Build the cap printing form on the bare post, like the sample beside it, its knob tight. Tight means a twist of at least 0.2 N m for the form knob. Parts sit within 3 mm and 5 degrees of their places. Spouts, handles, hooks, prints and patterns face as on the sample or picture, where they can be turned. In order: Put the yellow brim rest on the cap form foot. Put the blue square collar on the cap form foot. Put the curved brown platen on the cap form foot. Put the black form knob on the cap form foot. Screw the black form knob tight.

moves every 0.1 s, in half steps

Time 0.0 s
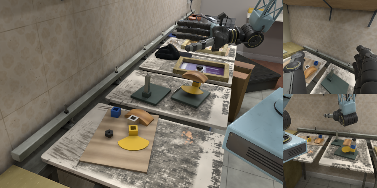C530 R555567490400507495495486599152t500408676i530590678m500590678r470590678e647457455

R501502504
hold
Re487494481
R501502502e484498474
R501500502e484500466
Re482502460
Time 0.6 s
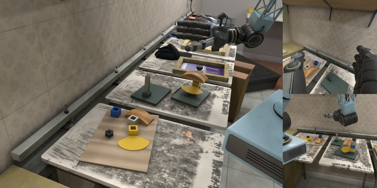C530 R555567490400508495494486599152t500408676i530590678m500590678r470590678e647457452

Re479506454
Re477510449
Re476512445
Re475514441
Re477516440
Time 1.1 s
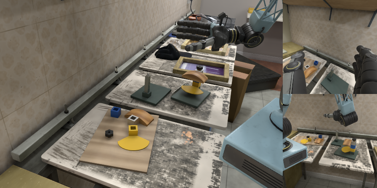C530 R555567490400508496495486599152t500408676i530590678m500590678r470590678e644461442

Re477518440
R503502501e475520441
Re475522441
Re475524441
Re475522443
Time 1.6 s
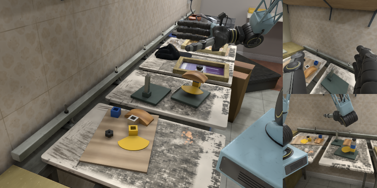C530 R555567490400508496495486599152t500408676i530590678m500590678r470590678e640468430

Re478520450
Re480516456
R501504504e483512464
Re484508467
R501504502
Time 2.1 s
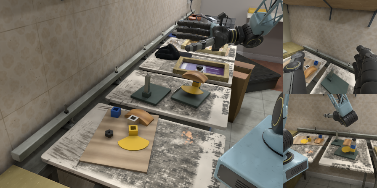C530 R555567490400508496495486599152t500408676i530590678m500590678r470590678e638473423

hold
hold
hold
Ri500501500r500501500
Ri500508497r500508497
Ri500517491r500517491
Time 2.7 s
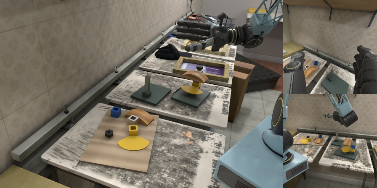C530 R555567490400507496495486599152t500408676i530593678m500590678r470593678e638473423

Ri500528483r500528483
Ri500523485r500523485
Ri500516489r500516489
Ri500508493r500508493
hold
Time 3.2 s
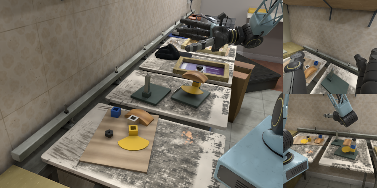C530 R555567490400507496495486599152t500407676i530623659m500590678r470623659e638473423

Ri500503498r500503498
Ri500505496r500505496
R501504504i500503497r500503497
Re494490494
Re494482502
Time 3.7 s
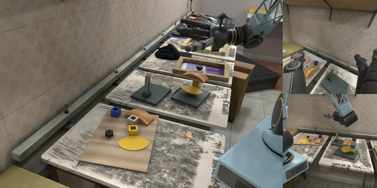C530 R555567490400507496495486599152t500407676i530625657m500590678r470625657e638473424

Re498474511
Re500472517
Re501470521
Re502468525
Re504466528
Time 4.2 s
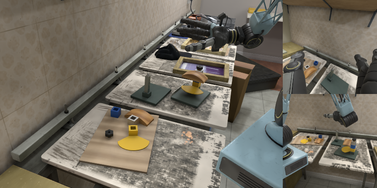C530 R555567490400507496495486599152t500407676i530625657m500590678r470625657e641467433

Re504468530
Re503468531
Re502470529
Re500472525
Re498476520
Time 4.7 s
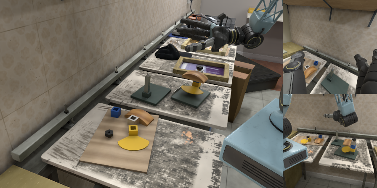C530 R555567490400507496495486599152t500407676i530625657m500590678r470625657e645461444

R501500504e496478514
Re494482508
hold
hold
hold
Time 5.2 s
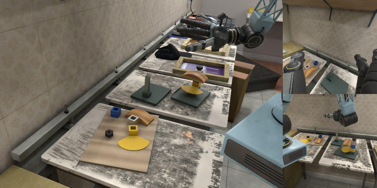C530 R555567490400507496495486599152t500407676i530625657m500590678r470625657e646459449

hold
hold
R499504498501500497500t500501500m500499500
R495508493504498492500t500505500m500495500
R486516486507496483500t500508500m500492500
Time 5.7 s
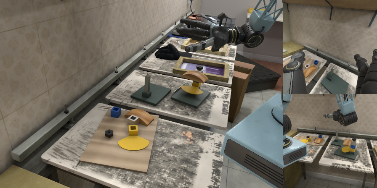C530 R555568490401510495494485599152t500409676i530625657m500588678r470625657e645458447

R477522476508494476500t500510500m500491500
R468530465511490466500t500510499m500490499
R461536456515486459500t500509499m500490499
R452546449519480451500t500507500m500490500
R446552443521472446500t500506500m500490500
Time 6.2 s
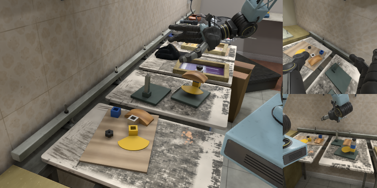C530 R546576479409540488478479595125t500424676i530625657m500572678r470625657e635452433

R440558439523464445500t500506500m500489500
R439560437522458448500t500507500m500489500e452488472
R443558442520458455500t500508500m500489500e458496500
R450552450517460464500t500508499m500489500
R453550451515462471500t500509499m500489500
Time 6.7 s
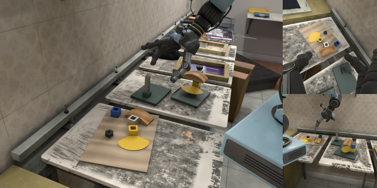C530 R531592463441576472438481576098t500433676i530625657m500555678r470625657e624451431

R449552446512458474500t500509500m500489500
R446554445513456476500t500509500m500488500e438526547
R445560441514452480500t500509500m500488500e436536565
R444564437516448484500t500509500m500495500e427546575
R444568437514446486500t500509500m500495500e415554577
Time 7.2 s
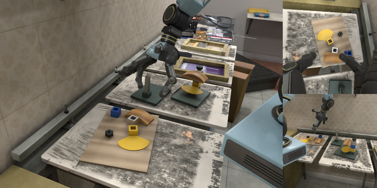C530 R517606448471589464410488542070t500446676i530625657m500539678r470625657e611458447

R445570441513448489500t500510500e405562574
R453564447511454494500t500511500e401556550
R461558455509460497500t500501500m500498500e400546523
R473550465508466497500t500508499i500496503m500485497r500496503
R479544478506474498500t500502500i500500501m500499500r500500501
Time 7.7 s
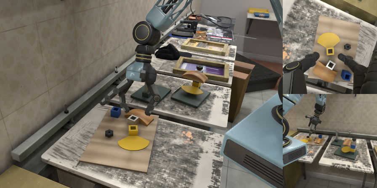C530 R506622435492593464400492503054t500456676i530624658m500533678r470624658e592471460

R490534489504482499500t500505500i500501499m500503500r500501499
R497522497502490499500t500504500m500507501
R503510501502494499500t500503500
hold
hold
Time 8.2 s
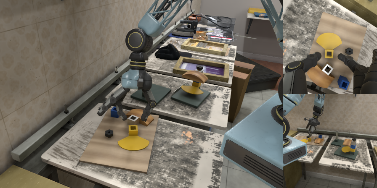C530 R504627433496594466400494493051t500461676i530624657m500535678r470624657e587475461

hold
hold
hold
R503502503
R504504505
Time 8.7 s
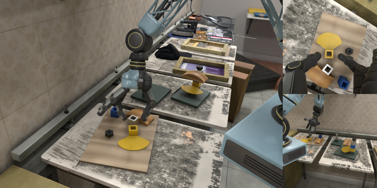C530 R504627433496594466400494493051t500461676i530624657m500535678r470624657e586475461

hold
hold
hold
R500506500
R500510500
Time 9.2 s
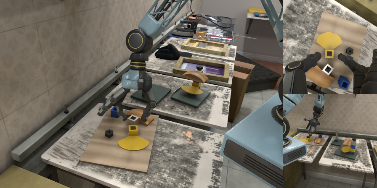C530 R504628433496594466400494493051t500461676i530624657m500535678r470624657e586475461

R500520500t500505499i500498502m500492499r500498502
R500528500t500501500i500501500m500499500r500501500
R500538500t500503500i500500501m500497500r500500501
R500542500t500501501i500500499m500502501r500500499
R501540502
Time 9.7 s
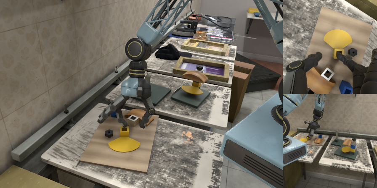C530 R504636433497594466400494493046t500464676i530623658m500533678r470623658e582479464

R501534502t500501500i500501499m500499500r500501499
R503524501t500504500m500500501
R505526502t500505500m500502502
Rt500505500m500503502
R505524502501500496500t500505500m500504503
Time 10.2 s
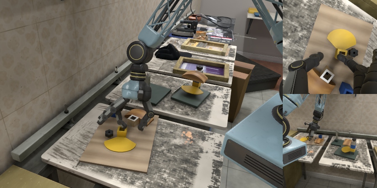C530 R504638432494594466401491493041t500469676i530625657m500533675r470625657e581481466

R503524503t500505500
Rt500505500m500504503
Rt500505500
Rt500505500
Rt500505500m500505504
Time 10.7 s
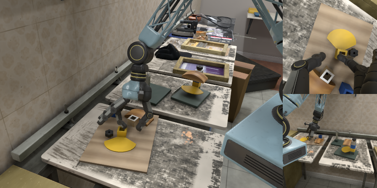C530 R504638432493594466401490492034t500476676i530625657m500533674r470625657e581481467

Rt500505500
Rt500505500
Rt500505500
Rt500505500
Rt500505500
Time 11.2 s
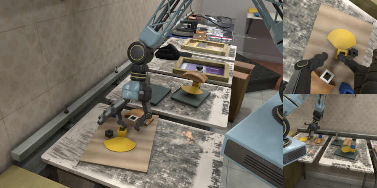C530 R504638432493594466401490492027t500483676i530625657m500533674r470625657e581481467

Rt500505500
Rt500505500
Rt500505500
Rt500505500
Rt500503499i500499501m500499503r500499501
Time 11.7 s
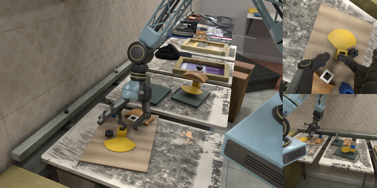C530 R504638432493594466401490492020t500490676i530625657m500533674r470625657e581481466

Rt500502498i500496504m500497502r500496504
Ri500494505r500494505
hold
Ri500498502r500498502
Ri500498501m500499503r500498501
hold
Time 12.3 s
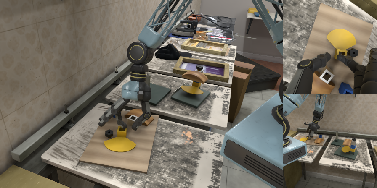C530 R503638432493594466401490492017t500491674i530619662m500532674r470619662e581481466

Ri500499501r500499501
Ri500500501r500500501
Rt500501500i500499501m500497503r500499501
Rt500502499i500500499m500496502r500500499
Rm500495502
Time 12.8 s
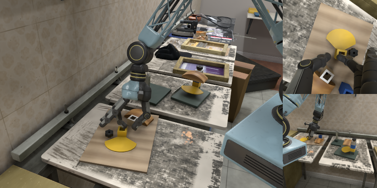C530 R503638432493594466401490492016t500492674i530615666m500531674r470615666e581481466

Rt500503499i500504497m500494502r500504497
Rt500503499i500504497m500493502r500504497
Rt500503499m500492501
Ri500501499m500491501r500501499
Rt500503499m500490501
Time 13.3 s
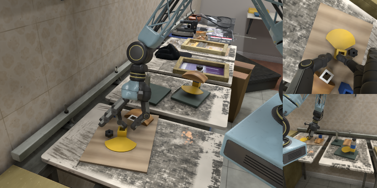C530 R503638432493594466401490492012t500495673i530617664m500530674r470617664e581481466

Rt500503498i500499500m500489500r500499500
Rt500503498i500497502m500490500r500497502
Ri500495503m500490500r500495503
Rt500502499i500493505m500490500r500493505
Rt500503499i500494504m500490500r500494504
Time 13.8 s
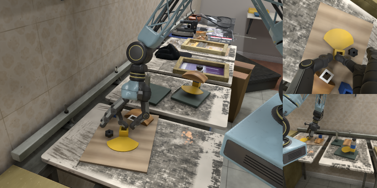C530 R503638433494594466401490492003t500498671i530612667m500524672r470612667e581481466

Rt500503499i500495503m500490500r500495503
Rt500503499i500496502m500493501r500496502
R505514502t500504500m500495502
R505510502t500500502i500501500m500501504r500501500
R504504501t500496503i500504498m500506505r500504498
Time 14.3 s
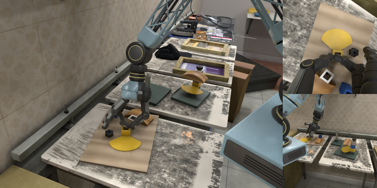C530 R503638433495594466401492492000t500500672i530607670m500520672r470607670e581481466

R504492501i500506496m500507504r500506496
R502480499t500495502i500505496m500507504r500505496
R491472499497502499500t500488502i500507495m500507502r500507495
R481472500497504499500t500475503i500511492m500507502r500511492
R473484503497506499500t500472502i500511492m500507502r500511492
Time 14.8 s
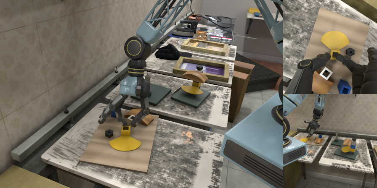C530 R502633432495594465400493494019t500486675i530617663m500529677r470617663e582479464

R472492504498506501500t500477501i500508494r500508494
R480498503498504501500m500503500
R488498502498502501500
hold
Ri500502498r500502498
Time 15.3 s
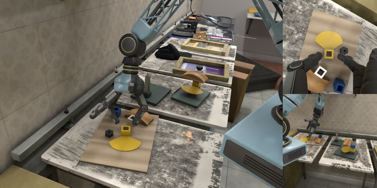C530 R497632433494593464400493497047t500464676i530623659m500534678r470623659e581480464

hold
hold
R501508502m500499500
R501514502r500503497
R503522501500502500500
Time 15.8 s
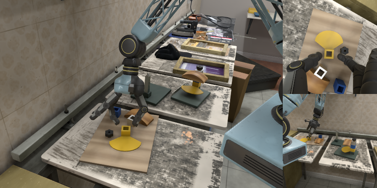C530 R497633433494593464400493497047t500464676i530623659m500534678r470623659e580480464

R502528499
R502534499
R501534502t500503499i500502498m500499500r500502498
R503526503t500506499m500495500
R503516503
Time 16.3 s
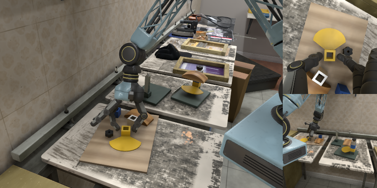C530 R497640432494593464400493498041t500467676i530622659m500531678r470622660e577484467

R503508501t500505500m500495500
R501504502t500504500m500495500
Rt500504500m500496500
Rt500504500m500495500
Rt500504499m500493498
Rt500513496i500499500m500478492r500499500
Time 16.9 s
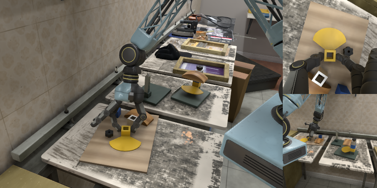C530 R497641432494593464400493498031t500471676i530622660m500526678r470621660e576485467

Rt500523491i500496504m500465484r500496503
R503494501t500526490i500493506m500463482r500493505
R503484501t500527489i500493505m500462482r500495504
R503466503501498502500i500493505r500497502
R503452508501492502500t500526490i500493504r500499501
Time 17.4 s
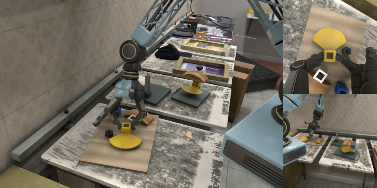C530 R497637432494593465400493497028t500473675i530612667m500524677r470610669e578482466

R505442515504480505500i500493504
R506440523505468509500i500493504r500497502
R510444528508456512500i500492505r500498501
R512450534510448511500
R512456538514444510500i500495502r500498501
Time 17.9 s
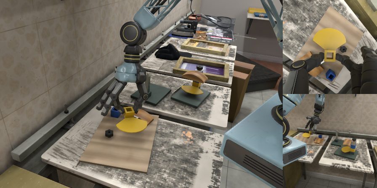C530 R499621439497596471409486462028t500473675i530600674m500524677r470607671e587475462

R511460543516444509500i500498501r500496502
R512464547515444507500
R515466548515446505500i500497501r500496502
R517470549516446503500i500498501r500496502
R517472549515446501500
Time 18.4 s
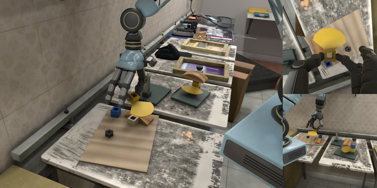C530 R503612451503599485439490421028t500473675i530597676m500524677r470601674e594471460

R516474550516446498500i500498500r500496502
R515476554516446497500
R514478552515446495500
R516480552514446493500r500497501e485506501
R517480553514448491500
